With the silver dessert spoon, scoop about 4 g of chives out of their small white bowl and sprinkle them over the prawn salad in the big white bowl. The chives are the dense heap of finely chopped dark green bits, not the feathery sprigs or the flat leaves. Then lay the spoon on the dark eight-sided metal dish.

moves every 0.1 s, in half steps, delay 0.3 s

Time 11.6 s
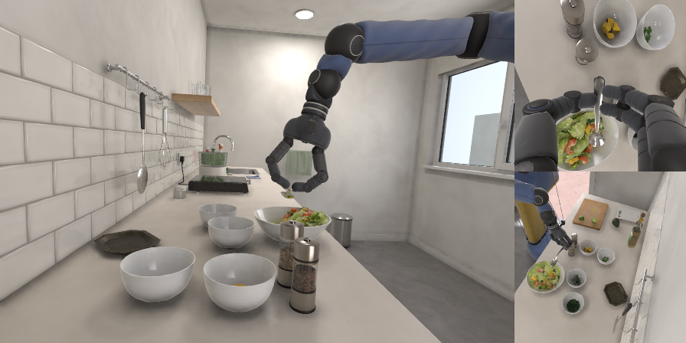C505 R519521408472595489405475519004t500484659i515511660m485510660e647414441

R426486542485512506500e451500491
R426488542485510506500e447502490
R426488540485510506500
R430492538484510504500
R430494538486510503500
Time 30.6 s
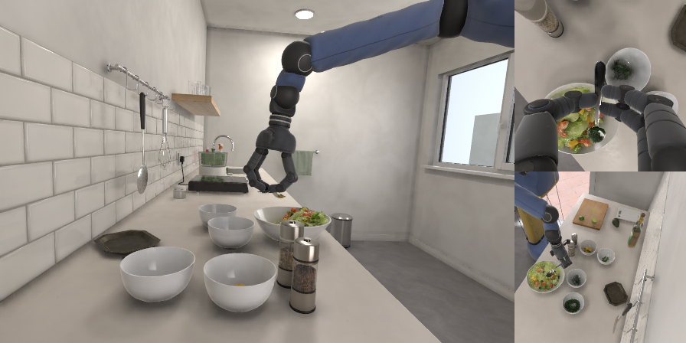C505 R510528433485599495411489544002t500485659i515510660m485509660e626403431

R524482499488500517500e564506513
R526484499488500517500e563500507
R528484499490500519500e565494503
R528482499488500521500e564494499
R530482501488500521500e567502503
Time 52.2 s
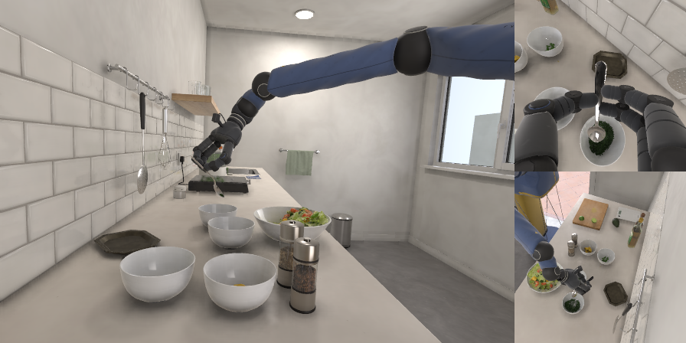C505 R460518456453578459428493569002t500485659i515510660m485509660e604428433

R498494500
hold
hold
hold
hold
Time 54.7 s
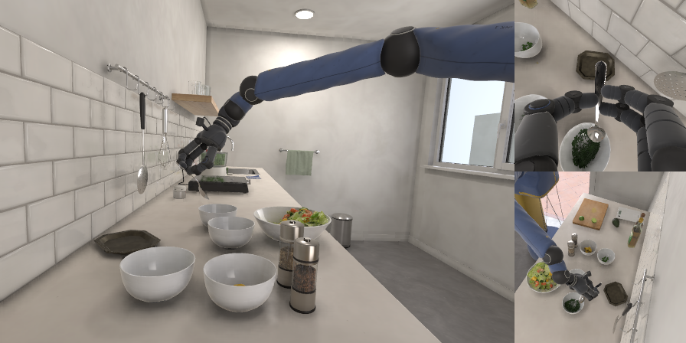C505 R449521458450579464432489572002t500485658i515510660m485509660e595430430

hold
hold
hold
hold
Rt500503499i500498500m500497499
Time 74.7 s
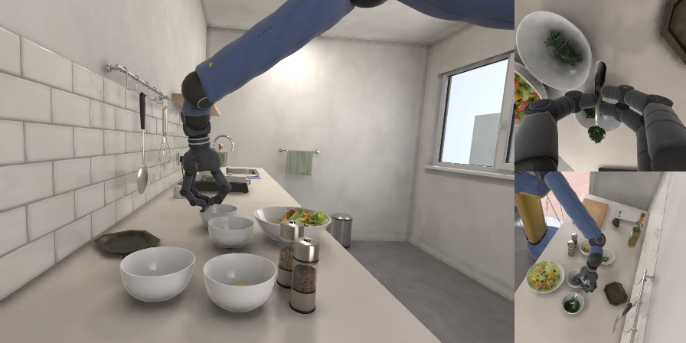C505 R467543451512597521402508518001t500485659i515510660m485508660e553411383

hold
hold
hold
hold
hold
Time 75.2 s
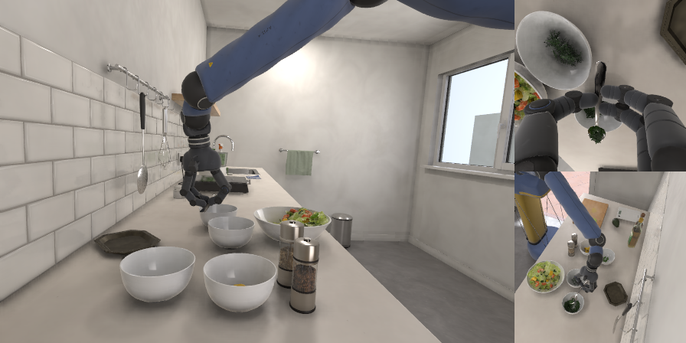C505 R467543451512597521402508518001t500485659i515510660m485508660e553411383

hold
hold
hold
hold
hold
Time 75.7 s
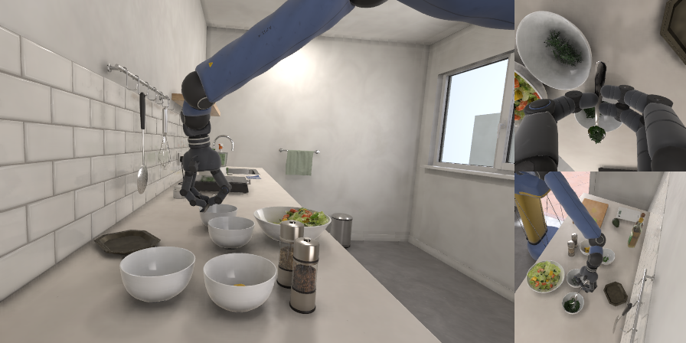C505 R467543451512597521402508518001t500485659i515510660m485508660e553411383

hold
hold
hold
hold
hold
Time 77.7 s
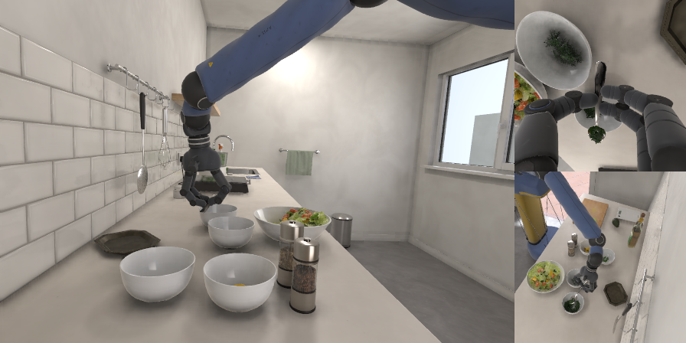C505 R467543451512597521402508518001t500485659i515510660m485508660e553411383

hold
hold
hold
hold
R523490487500504498500
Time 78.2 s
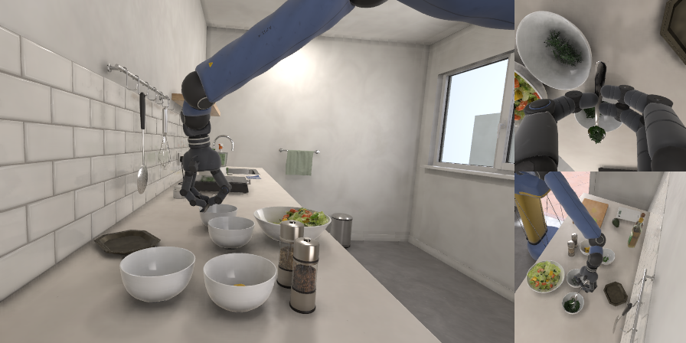C505 R467543451512597521402508518001t500485659i515510660m485508660e553411383

R546486475500508498500e519494524
R559482470498512498500e535494545
R565484469498514496500e538504552
R567482469498516496500e542500550
R569482466496516498500
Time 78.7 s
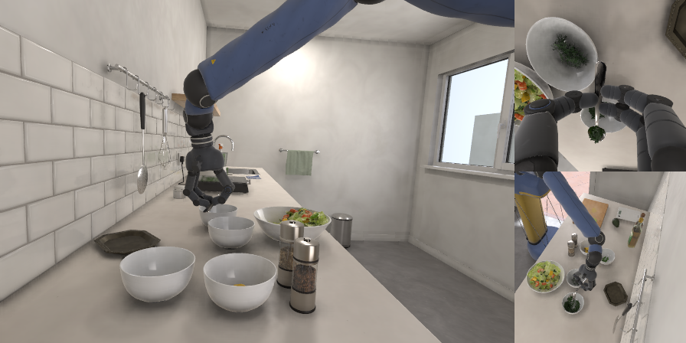C505 R471542448514597521403509521001t500485659i515510660m485508660e556408385

R571478466494514501500
R573476466492514503500
R571474470490512505500
R570474474489512509500e580482552
R562474479487510511500e588486555
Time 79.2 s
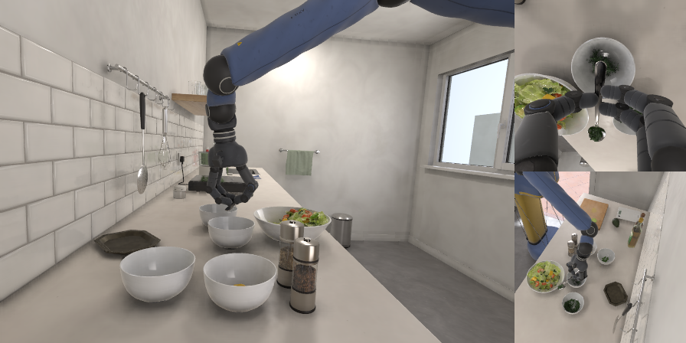C505 R489538440516597516406510533001t500485659i515510660m485508660e574401400

R554474482486506516500e595500562
R543476487486504518500
R533478492486502518500
R530478495486500520500e588522551
R528480497488500519500e583516541
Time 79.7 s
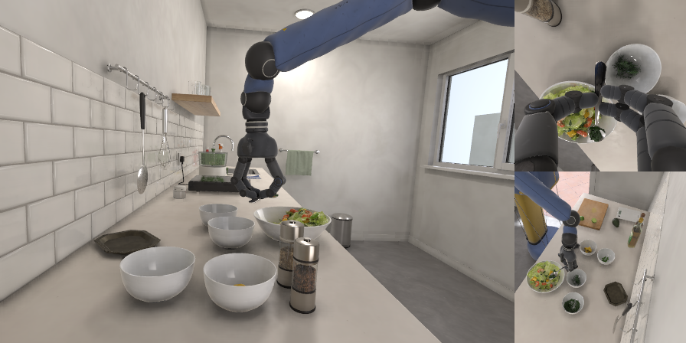C505 R506532433506600505409504541001t500485659i515510660m485508660e601395416

R526478495488500519500e578512534
R524480495488500517500e573512528
R526482497488500517500e573512524
R526482499488500519500e575510520
R526482499488500519500e574506516
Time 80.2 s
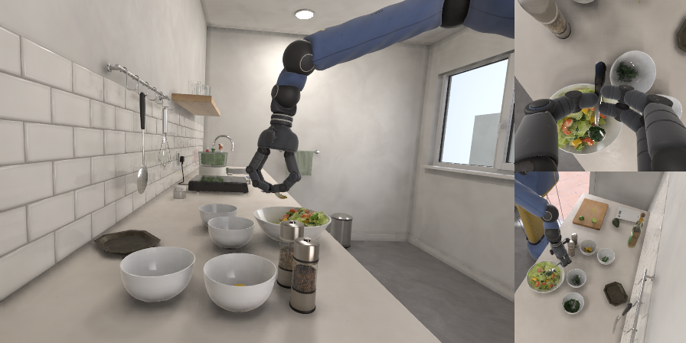C505 R512527431487599493409491541001t500485659i515510660m485508660e627398429

R528482499488500519500e570500511
R528482499488500519500e565494505
R528482501488500521500e565500505
R530484501488500521500e572516510
R530484501488500521500t500504497i500498499
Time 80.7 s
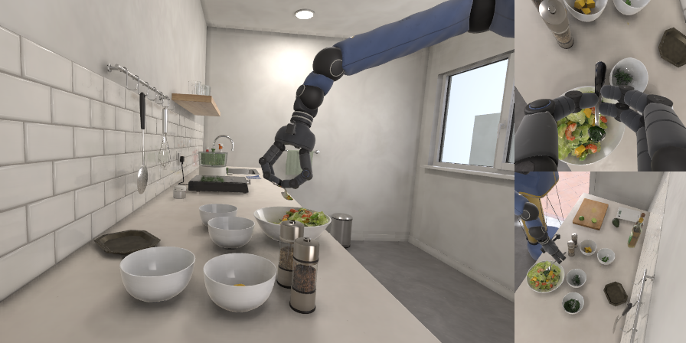C505 R518524431470594482412480543001t500485659i515510660m485508660e648398433

R528486503488500521500
R528486503486500522500
R529484505484500524500
R531484505485500526500
R531486507483498528500
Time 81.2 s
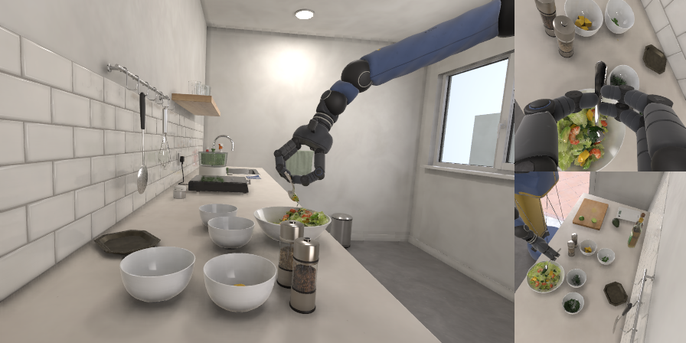C505 R525520431452584473417468546001t500486659i515510660m485508660e668400434

R527488507483498528500
R523490510485500526500e545540509
R515494504490500517500e525528507
R506496499497500506500
hold
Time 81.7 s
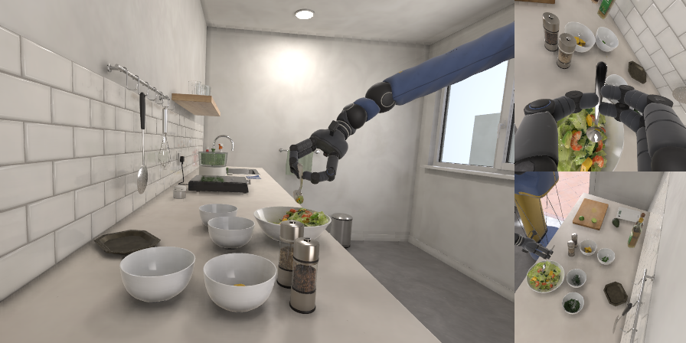C505 R532516433435565461426456551001t500486658i515510660m485508660e688410436

hold
hold
hold
hold
R500498498t500503499
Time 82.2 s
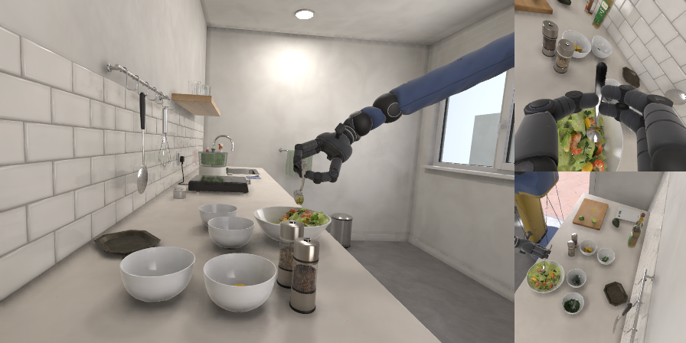C505 R533515433430558459430453553001t500486658i515510660m485508660e692412436

hold
hold
hold
hold
hold
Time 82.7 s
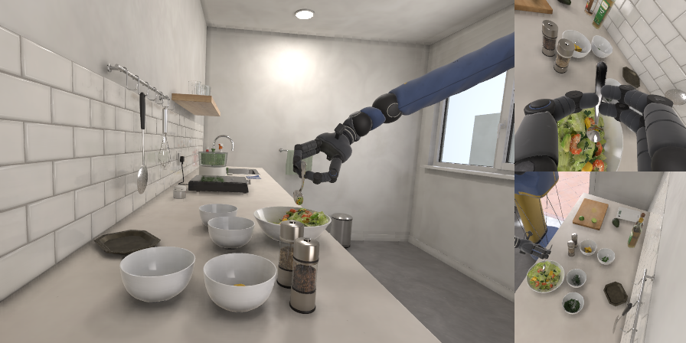C505 R533516433430558459430453553000t500486658i515510660m485508660e692413437

hold
hold
hold
hold
hold
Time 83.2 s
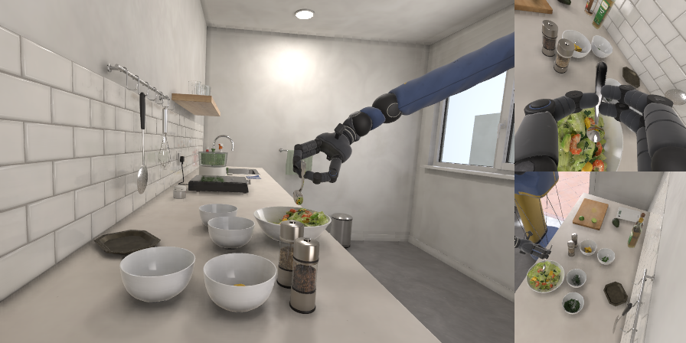C505 R533516433430558459430453553000t500486659i515510660m485508660e692413437

hold
hold
hold
R502496498
hold
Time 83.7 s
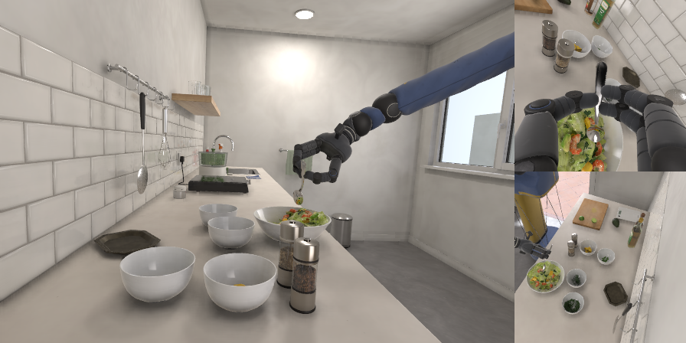C505 R533516433430558459430453553000t500486659i515510660m485508660e692413437

hold
hold
hold
hold
hold
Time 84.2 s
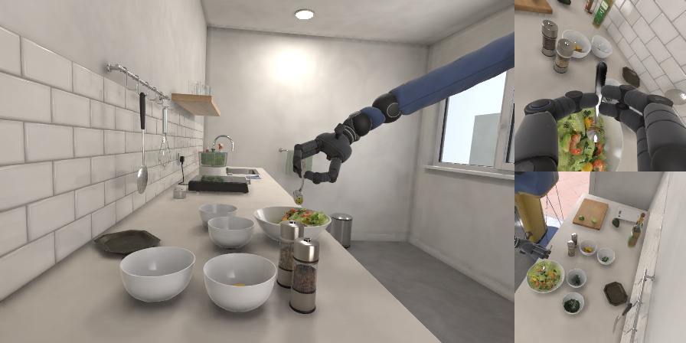C505 R533516433430558459430453553000t500486659i515510660m485508660e692413437

hold
hold
hold
hold
hold
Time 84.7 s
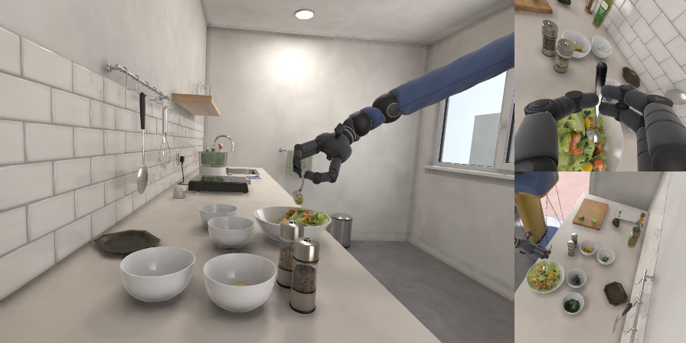C505 R533516433430558459430453553000t500486659i515510660m485508660e692413437

hold
hold
hold
hold
hold
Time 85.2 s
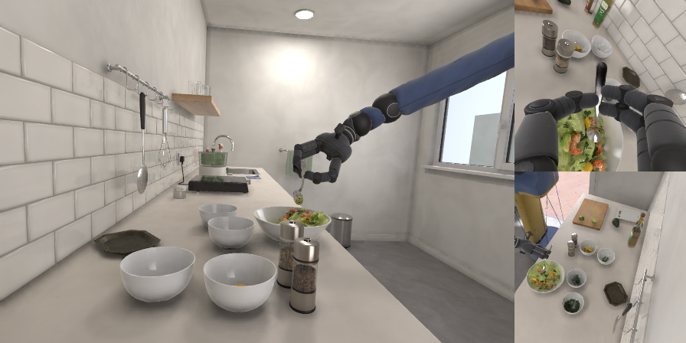C505 R533516433430558459430453553000t500486659i515510660m485508660e692413437

hold
hold
hold
hold
hold
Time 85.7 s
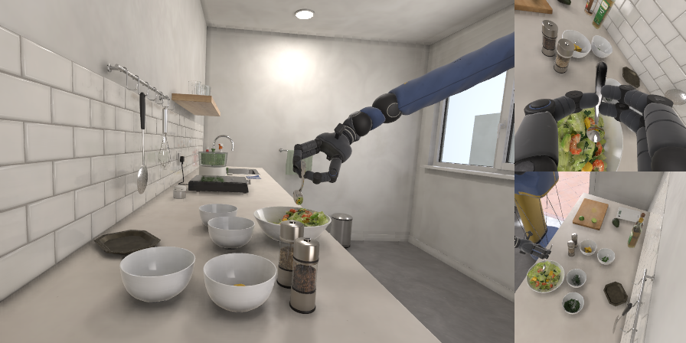C505 R533516433430558459430453553000t500486659i515510660m485508660e692413437

hold
hold
hold
hold
hold
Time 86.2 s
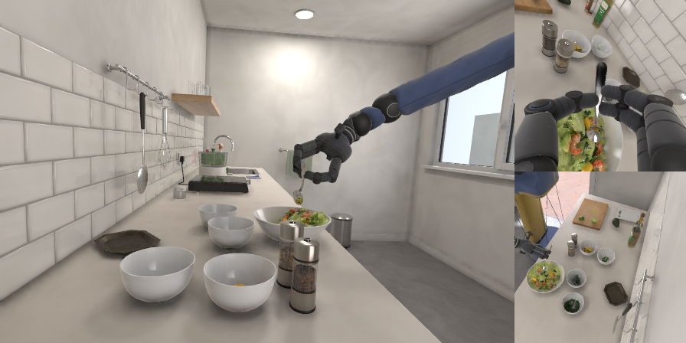C505 R533516433430558459430453553000t500486659i515510660m485508660e692413437

hold
hold
hold
hold
hold
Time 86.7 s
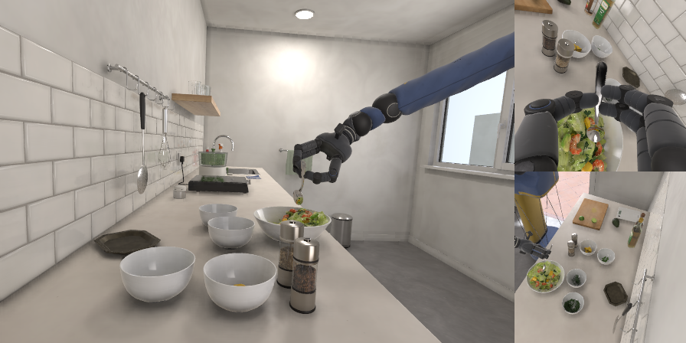C505 R533516433430558459430453553000t500486659i515510660m485508660e692413437

hold
hold
hold
hold
hold
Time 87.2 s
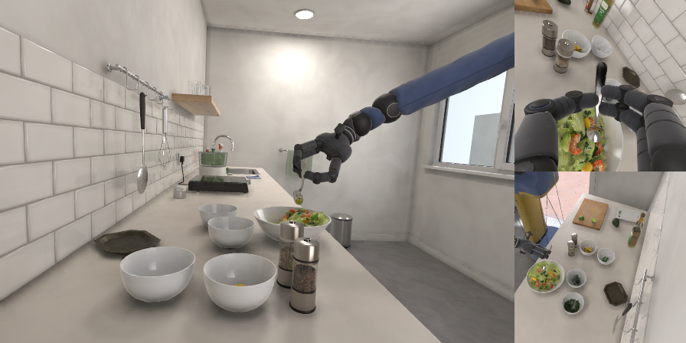C505 R533516433430558459430453553000t500486659i515510660m485508660e692413437

hold
hold
hold
hold
hold
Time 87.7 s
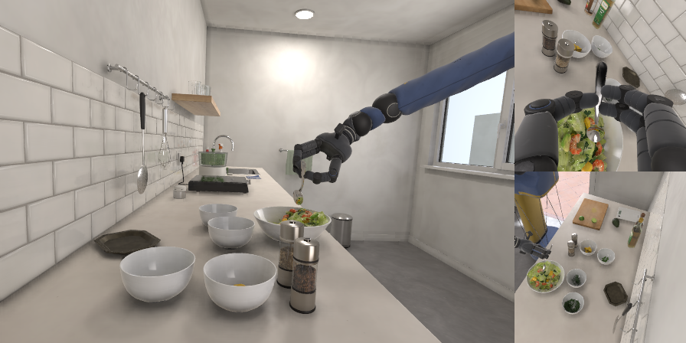C505 R533516433430558459430453553000t500486659i515510660m485508660e692413437

hold
hold
hold
hold
hold
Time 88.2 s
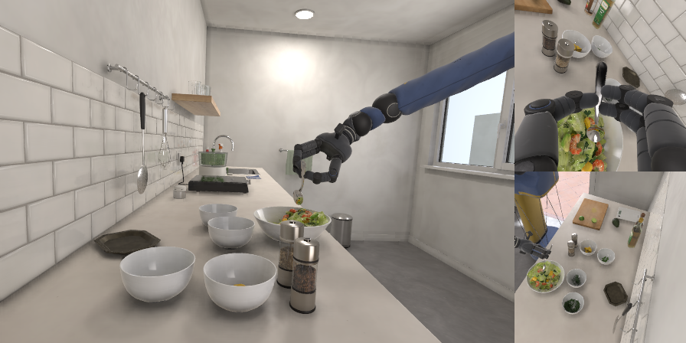C505 R533516433430558459430453553000t500486659i515510660m485508660e692413437

hold
Rt500502500i500497499m500496498
hold
hold
Rt500503498m500498499
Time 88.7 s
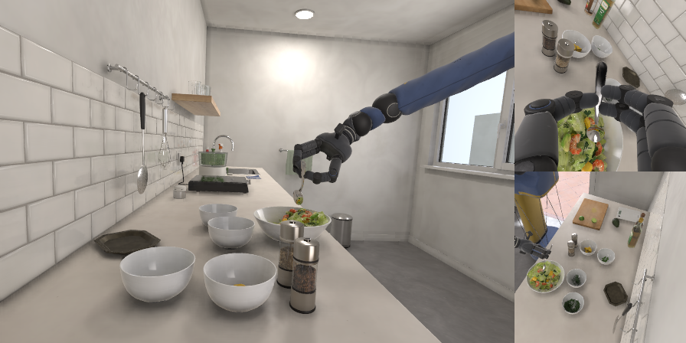C505 R533516433430558459430453553000t500486659i515510660m485508660e692413437

hold
hold
hold
hold
hold
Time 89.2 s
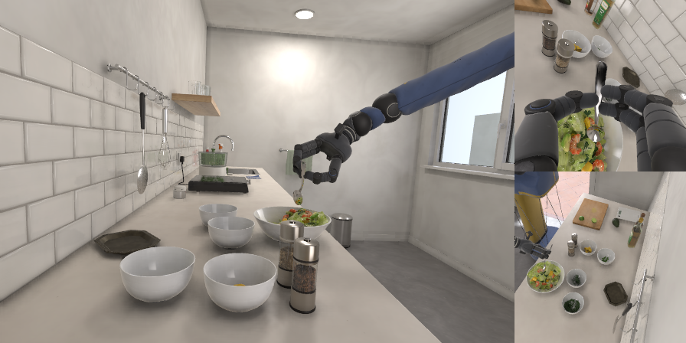C505 R533516433430558459430453553000t500486659i515510660m485508660e692413437

hold
hold
hold
hold
hold
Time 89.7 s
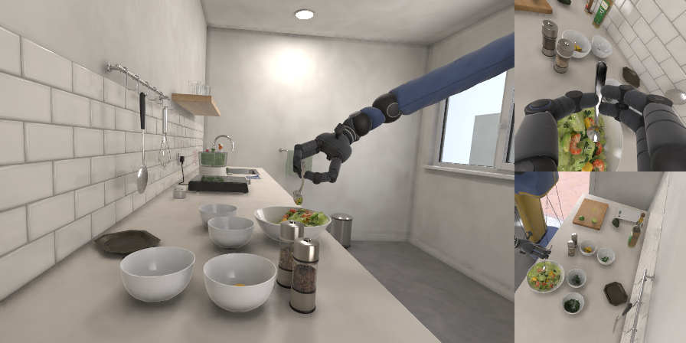C505 R533516433430558459430453553000t500486659i515510660m485508660e692413437

hold
hold
hold
hold
hold
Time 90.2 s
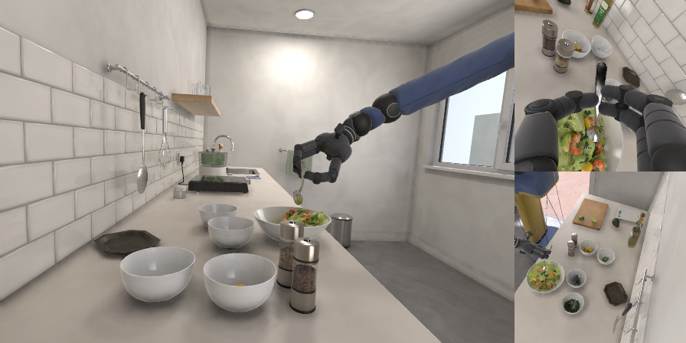C505 R533516433430558459430453553000t500486659i515510660m485508660e692413437

hold
hold
hold
hold
hold
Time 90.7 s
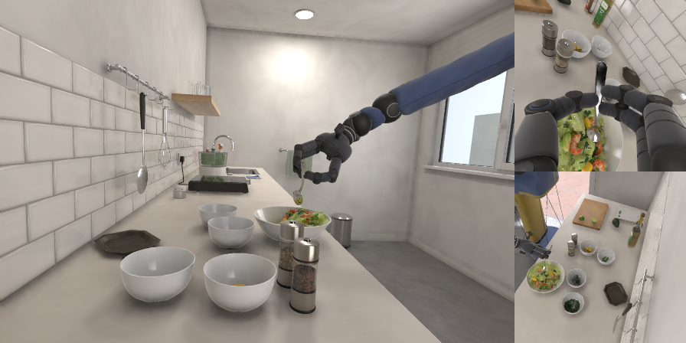C505 R533516433430558459430453553000t500486659i515510660m485508660e692413437

hold
hold
hold
hold
hold
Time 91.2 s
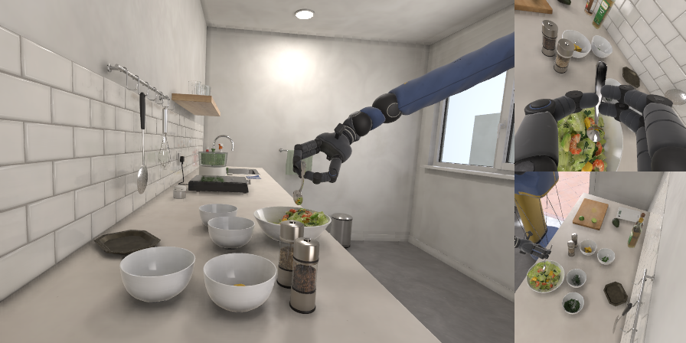C505 R533516433430558459430453553000t500486659i515510660m485508660e692413437

hold
hold
hold
hold
hold
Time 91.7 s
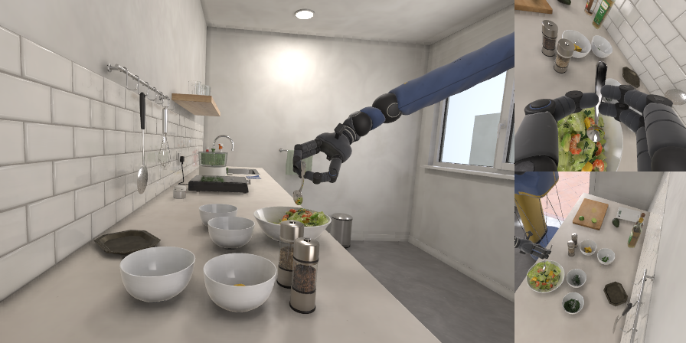C505 R533516433430558459430453553000t500486659i515510660m485508660e692413437

hold
hold
hold
hold
hold
hold
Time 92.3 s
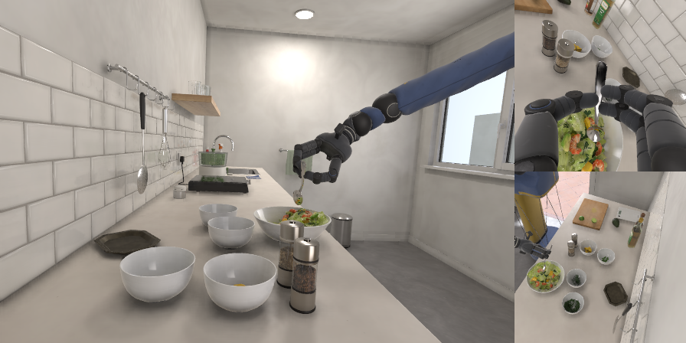C505 R533516433430558459430453553000t500486659i515510660m485508660e692413437

hold
hold
hold
hold
hold
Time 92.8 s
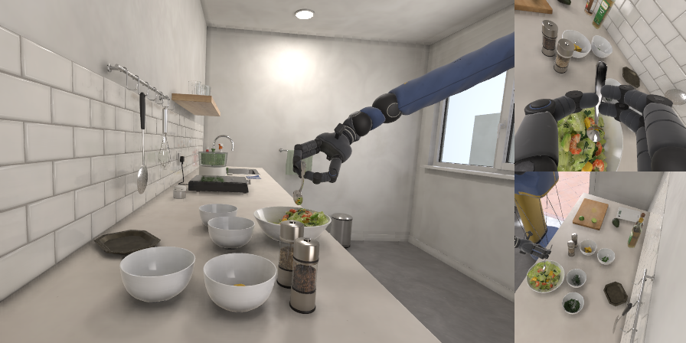C505 R533516433430558459430453553000t500486659i515510660m485508660e692413437

hold
hold
hold
hold
hold
hold
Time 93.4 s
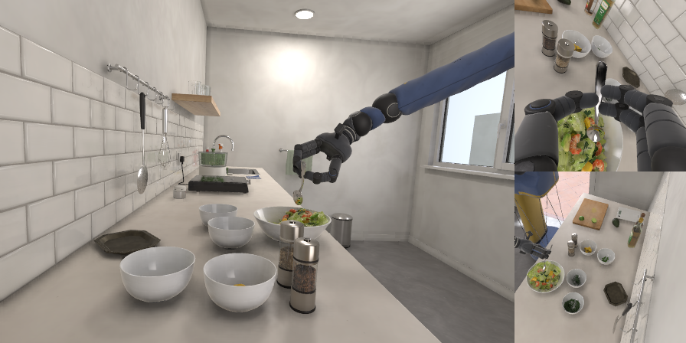C505 R533516433430558459430453553000t500486659i515510660m485508660e692413437

hold
hold
hold
hold
hold
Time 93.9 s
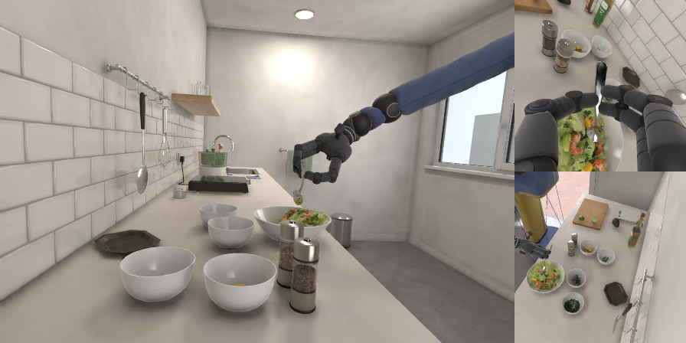C505 R533516433430558459430453553000t500486659i515510660m485508660e692413437

hold
hold
hold
hold
hold
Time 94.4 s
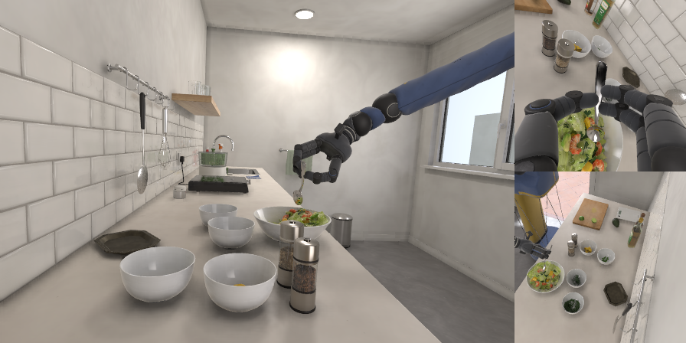C505 R533516433430558459430453553000t500486659i515510660m485508660e692413437

hold
hold
hold
hold
hold
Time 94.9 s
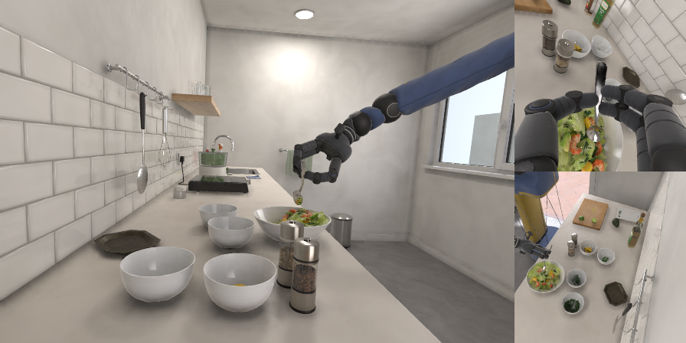C505 R533516433430558459430453553000t500486659i515510660m485508660e692413437

hold
hold
hold
R500496498502500500500
R489492495508494499500
